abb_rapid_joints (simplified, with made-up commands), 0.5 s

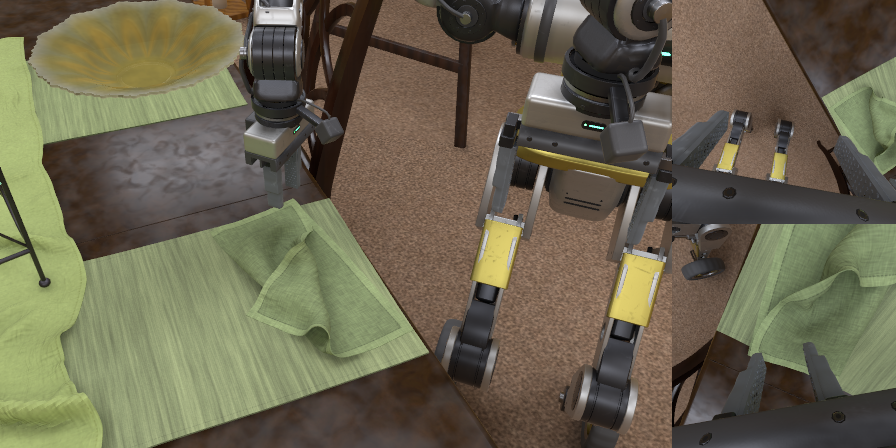R joints 0 124 -22 123 112 -56 -67, 302 -411 75, -1 0 -100, 100 -7 -1, 40. L joints 121 -2 -100 58 122 -98 60, 464 -45 271, 0 0 -100, 0 -100 0, 110. Torso joints 285. Camera 987 -71 670, -71 -27 -66, -36 93 1
T_ROB_R: MoveAbsJ [0.0,124.1,-21.9,122.6,112.1,-56.1,-67.3], v10, fine, tool0;
T_ROB_R: g_MoveTo 40.0;
T_ROB_L: MoveAbsJ [121.4,-2.1,-99.9,57.9,122.3,-97.8,59.6], v10, fine, tool0;
T_ROB_L: g_MoveTo 110.0;
Set_torso [284.6];

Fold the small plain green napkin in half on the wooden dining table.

T_ROB_R: MoveAbsJ [-23.9,128.7,1.0,108.7,120.5,-56.7,-47.8], v200, fine, tool0;
T_ROB_R: g_MoveTo 45.0;
T_ROB_L: MoveAbsJ [121.4,-2.1,-99.9,57.9,122.3,-97.9,59.6], v10, fine, tool0;
